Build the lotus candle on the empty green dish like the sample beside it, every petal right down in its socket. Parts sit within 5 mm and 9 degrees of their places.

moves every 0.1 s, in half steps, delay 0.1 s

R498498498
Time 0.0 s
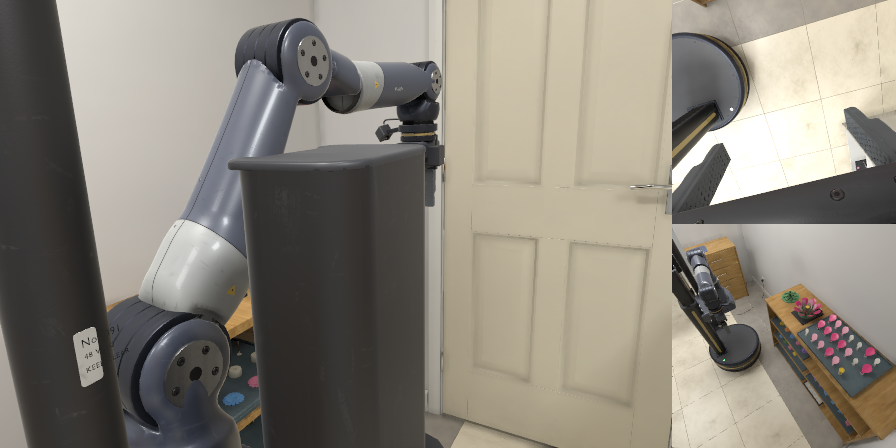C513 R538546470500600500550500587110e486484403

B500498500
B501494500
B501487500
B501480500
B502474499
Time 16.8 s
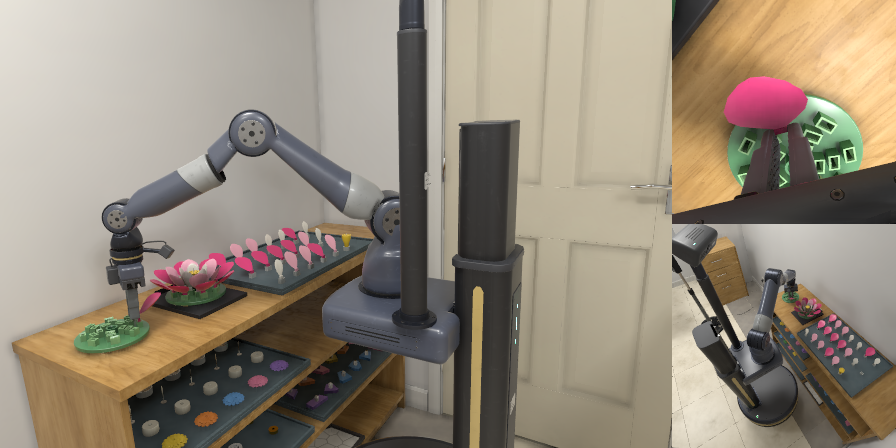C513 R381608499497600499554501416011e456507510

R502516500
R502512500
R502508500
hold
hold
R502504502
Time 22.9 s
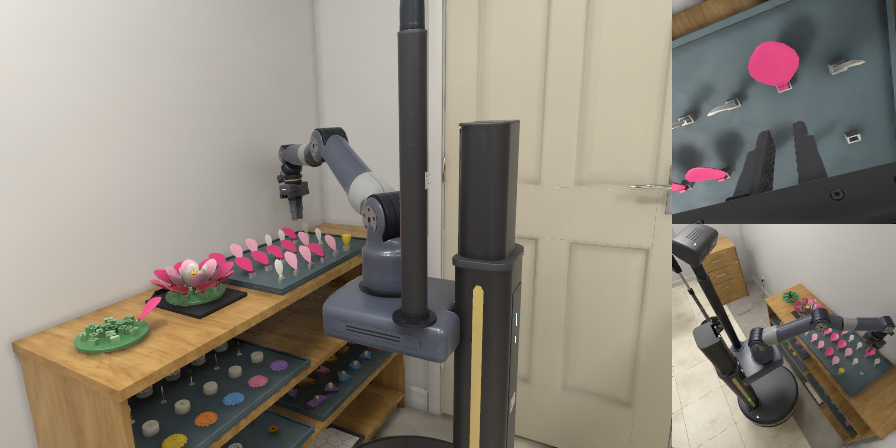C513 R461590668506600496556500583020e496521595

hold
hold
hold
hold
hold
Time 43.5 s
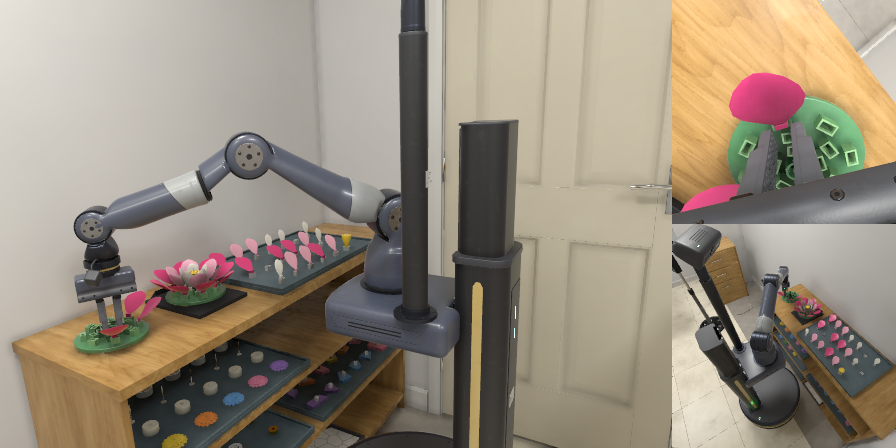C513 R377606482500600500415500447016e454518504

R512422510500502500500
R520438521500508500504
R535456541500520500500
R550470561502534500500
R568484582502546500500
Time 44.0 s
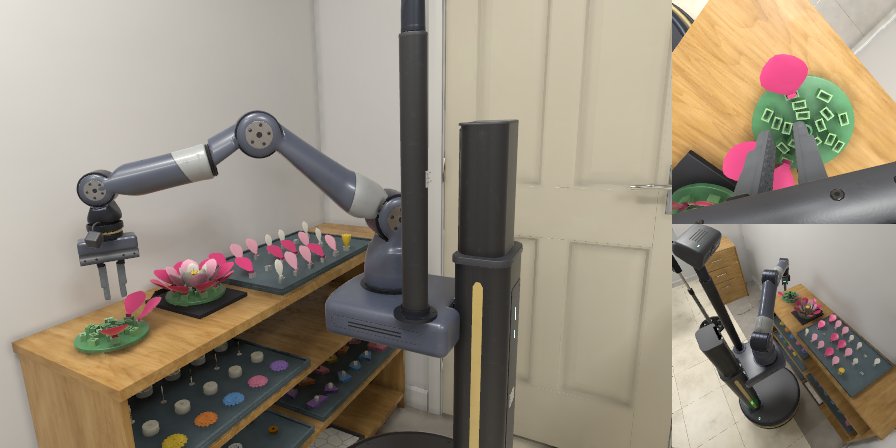C513 R381589487499600500412499453020e460506507

R579494593502554500500
R585496600502558500500
R587496602502560500500
R585498600502560500500
R585500600502558500500
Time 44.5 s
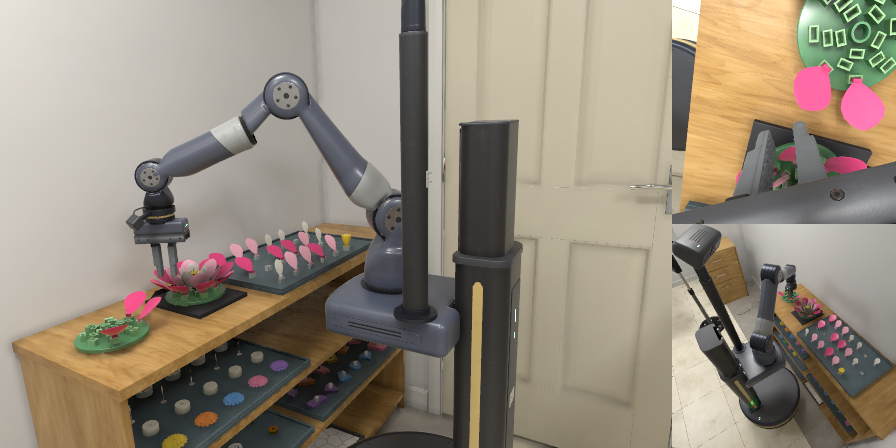C513 R402587512500600502400499502020e476487519

R585500600502558498500
R585498600502560498500
R585498600502560498500
R584498598502558498500
R585498600502558498500
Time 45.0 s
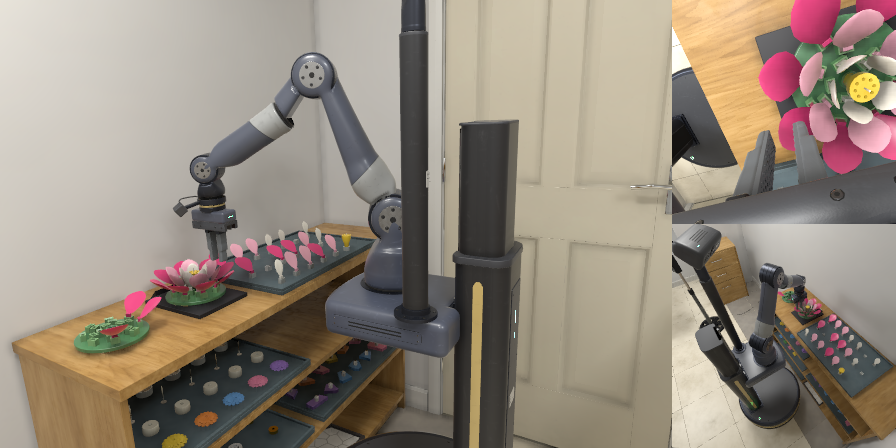C513 R425587538501600502417500556020e492478530

R585498600502558498500
R582500598502558498500
R585500600502560498500
R585498600502560498500
R583498600502558498500
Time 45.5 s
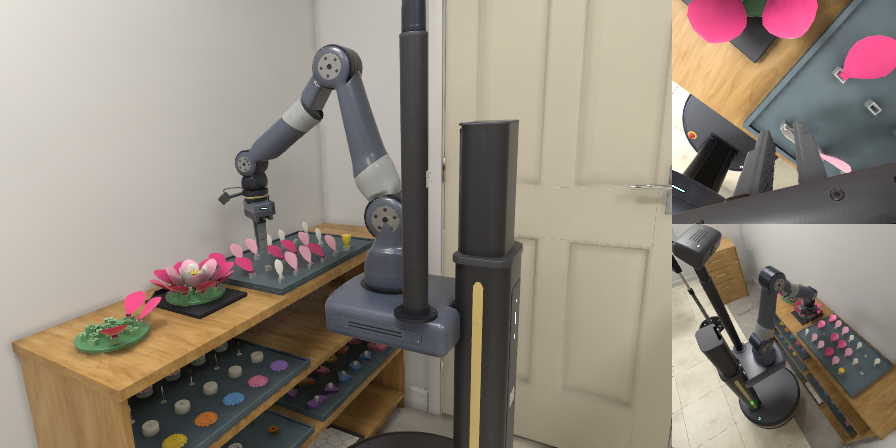C513 R448587565504600501460500592020e505473538

R583500600502558498500
R583500600502560498500
R580502599502558498500
R580506599502558498500
R575512591500556498500
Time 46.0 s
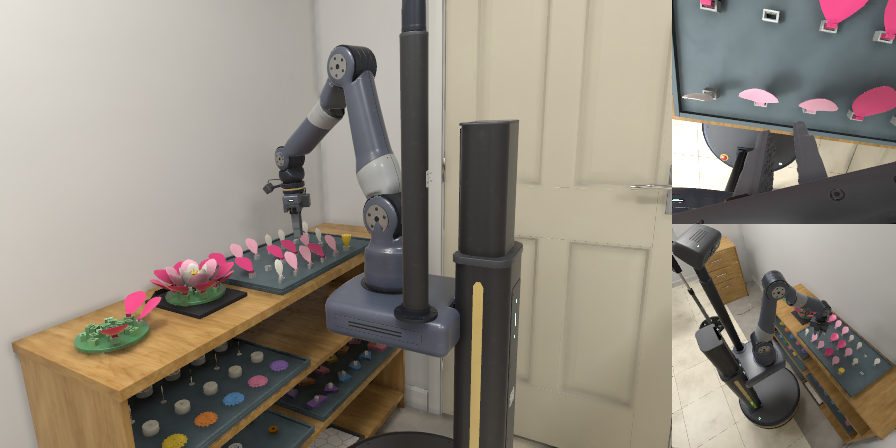C513 R471587592505600499515500599020e512473547

R565518579500550498500
R545520556502536498500
R528516538502524498500
R513508520
R503502506500502500500
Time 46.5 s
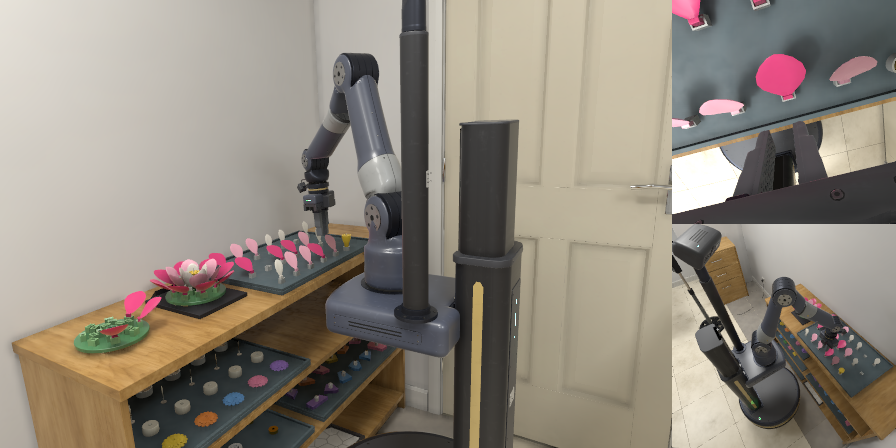C513 R487591610505600496553500585020e515476558

R500500500
hold
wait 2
R498500498
hold
hold
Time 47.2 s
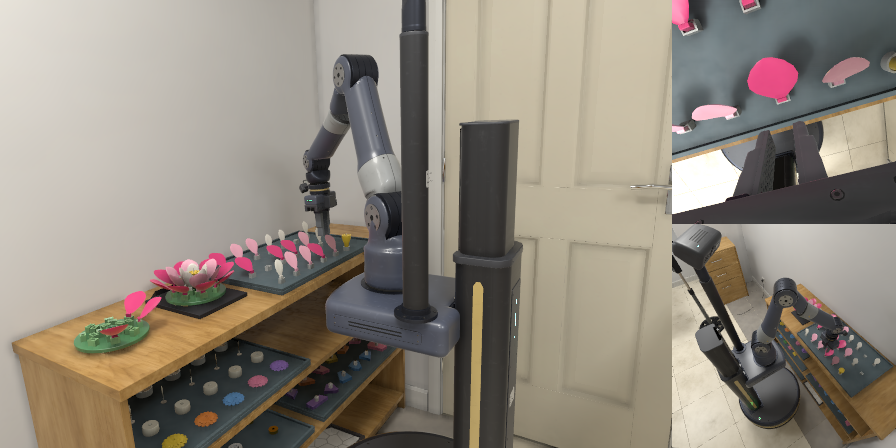C513 R487592611505600496554500584020e514476558

hold
R502526502
R502554502502498500500
R502566502
R500564500
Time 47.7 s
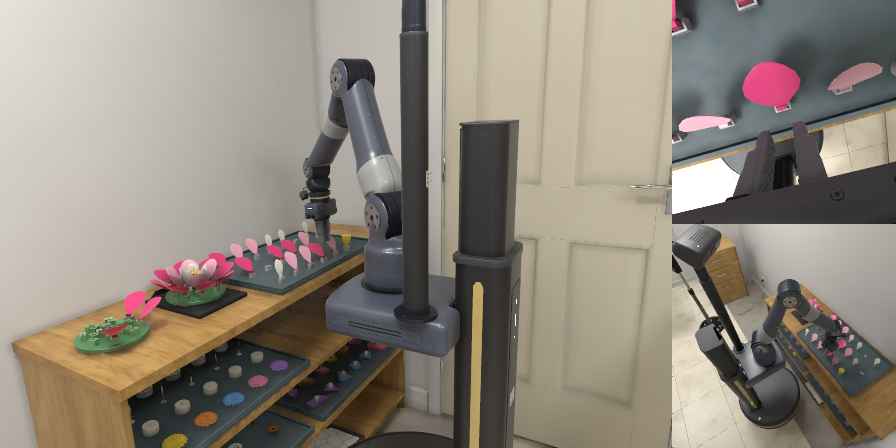C513 R487599611506600497553500585020e512478562

R502552500
R502538500
R500522500
R500510500500498500489
hold
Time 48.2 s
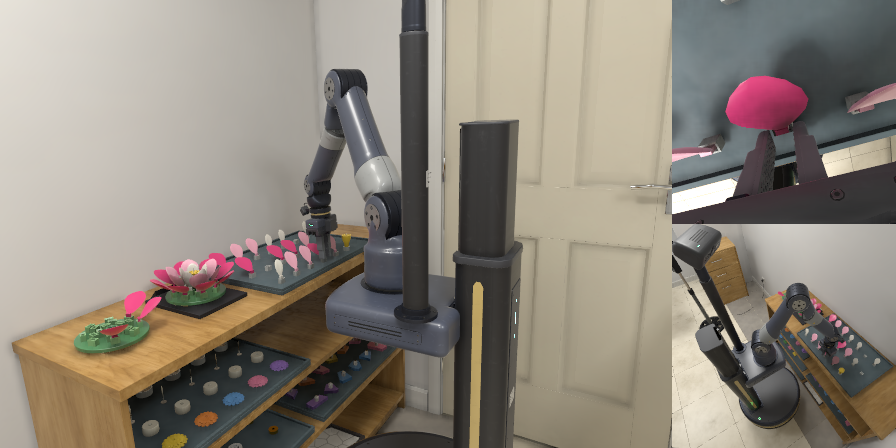C513 R487611611506600497553500585020e508483570

R502500498500500500500
hold
R500498498
R500486498
R500470498
R500448500500500500497
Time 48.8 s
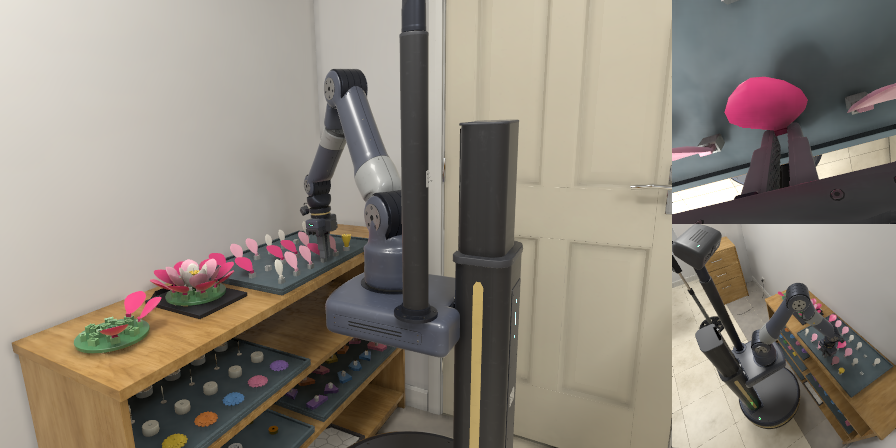C513 R487609611506600497552499585011e509482568

R500428498
R494416491500496500500
R485412480500490500500
R468430463500476500500
R453456445500458500500
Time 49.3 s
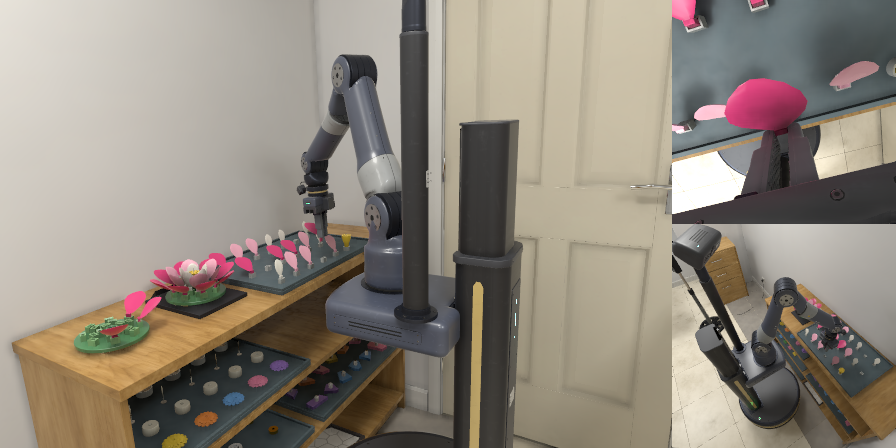C513 R485590609506600498549499587011e514475556

R438478425498440502500
R428490414498430502500
R423496409498424502500
R423500407498424502500
R420502405498422502500
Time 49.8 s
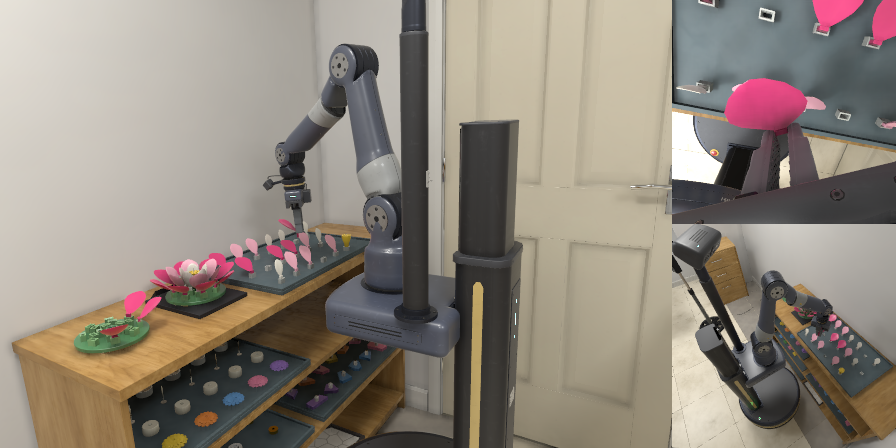C513 R468584589506600501496499600011e513472544

R420500405498422502500
R421500407498424502500
R419500408498424502500
R420500405496422503500
R421500407496424503500
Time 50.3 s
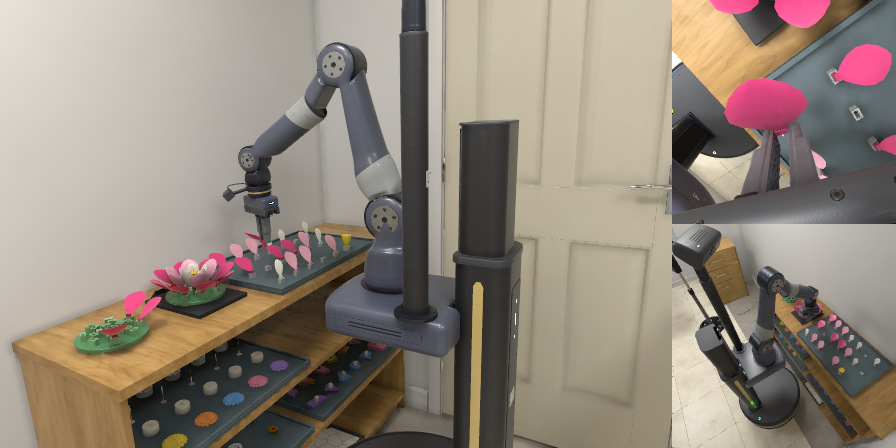C513 R446584564504600504430500571011e505473536

R421502407496424503500
R419500408496424503500
R421500407496424501500
R420500405498422500500
R421500407498424502500
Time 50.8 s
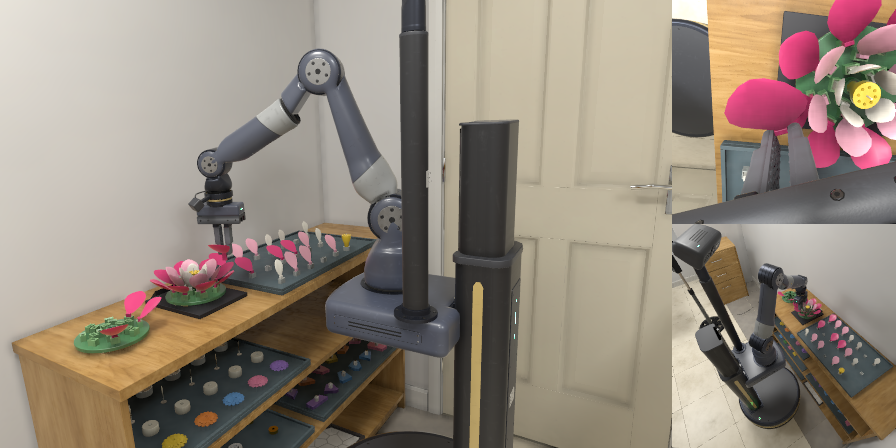C513 R424584538501600503400500507011e493477529

R421500407496424501500
R423500407496424501500
R423502407498424500500
R423504409498426500500
R425512411498426500500
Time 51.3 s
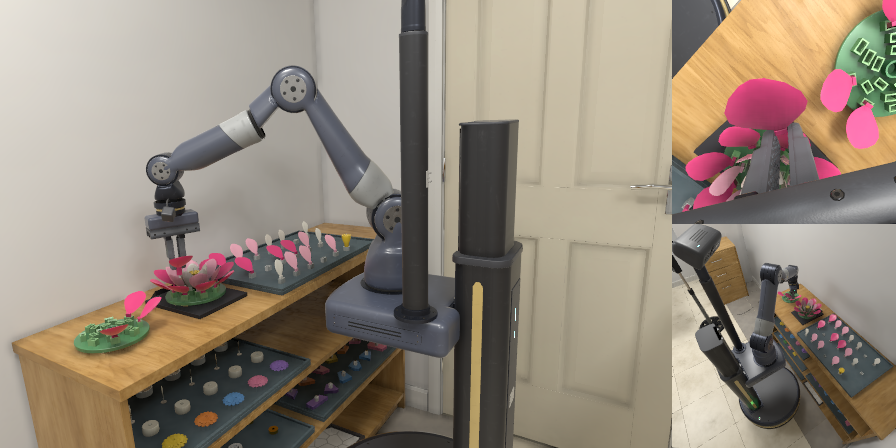C513 R399584510500600501426501433011e473490517

R432524418498428500500
R442534430498436500500
R457536448498452500500
R473530468498468500500
R488514486498484500500
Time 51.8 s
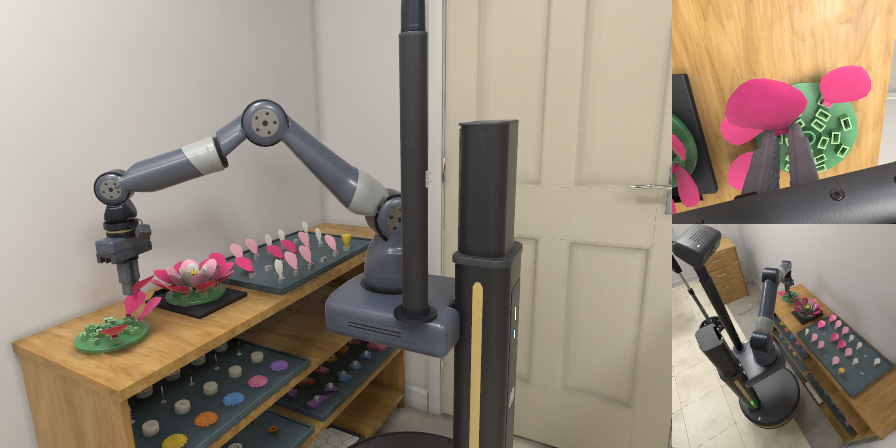C513 R384591492500600500471501404011e462504510

hold
R502498502500500502500
hold
hold
hold
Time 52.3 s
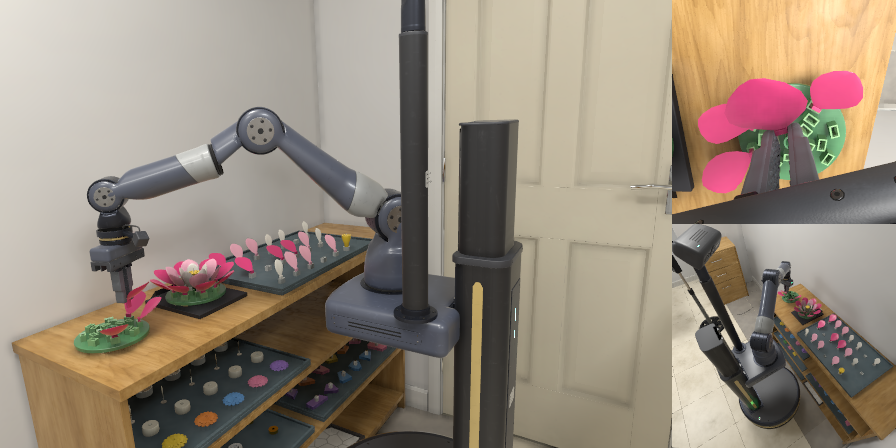C513 R382594490500600500478500402011e460506509

hold
R504496501
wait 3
R505520503500500498500
R507544503
R505552503
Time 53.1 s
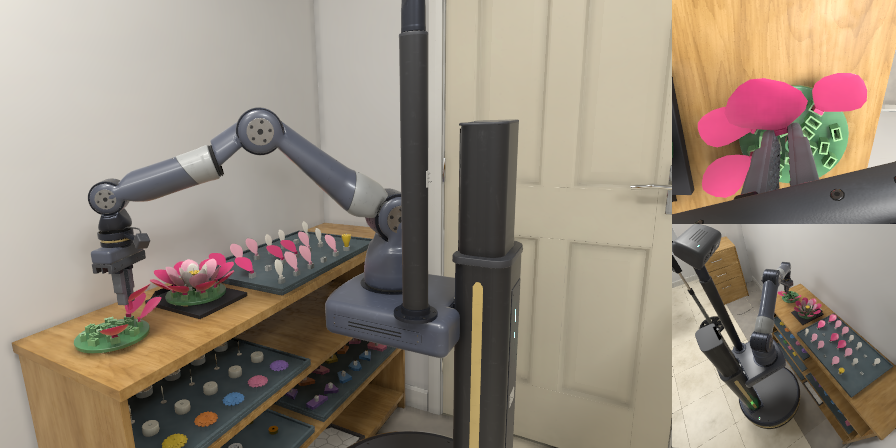C513 R383596490501600500478500403011e460507509

R502546502500500500500
R502534502
R502520502
R502514500
R502514500
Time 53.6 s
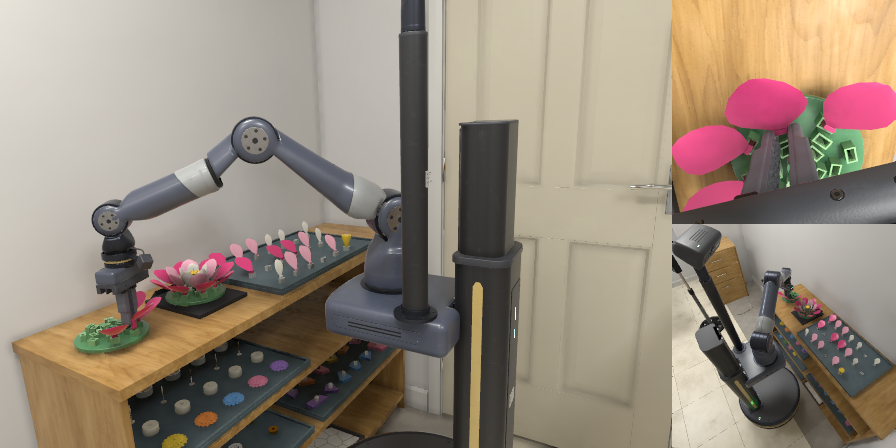C513 R383606490501600500478500403011e457511508

R502514500
R502516502
R502518502
R502516502
R502512502
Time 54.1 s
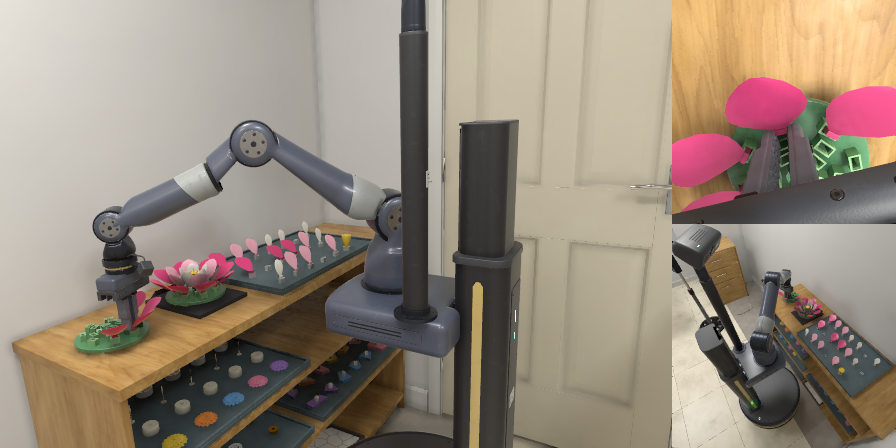C513 R383610490501600500478500403011e456513508

hold
hold
R502504502
R502500502500500500510
R504498501500500500505
R502498502
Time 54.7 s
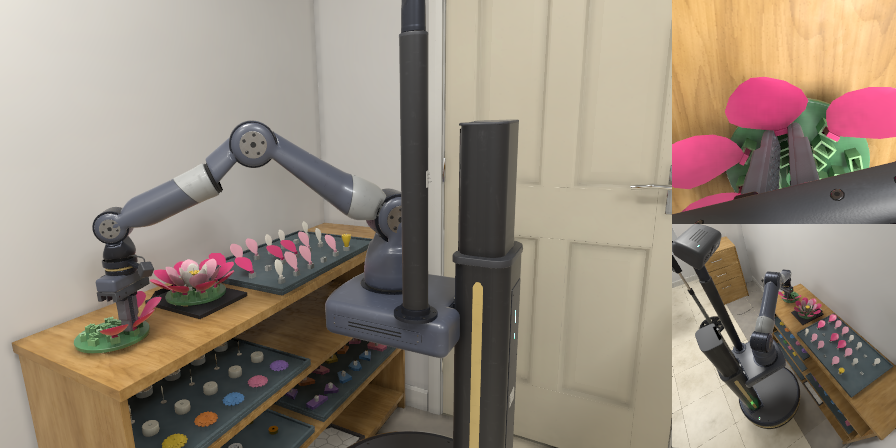C513 R383610490501600500478500403015e456513508

hold
R502496500
R502480502
R502460502
R502436500
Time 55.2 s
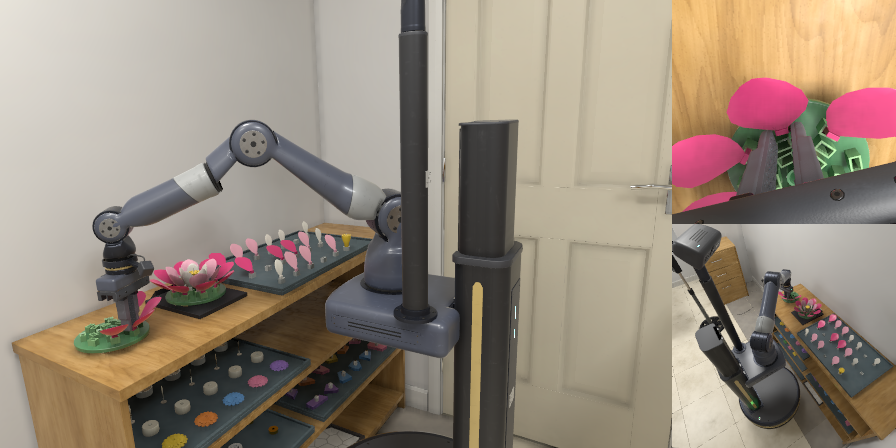C513 R383609490501600500478500403016e456512508

R502418502
R508422511500504500500
R516438526500510500504
R530456548500528500500
R541472568500548502500
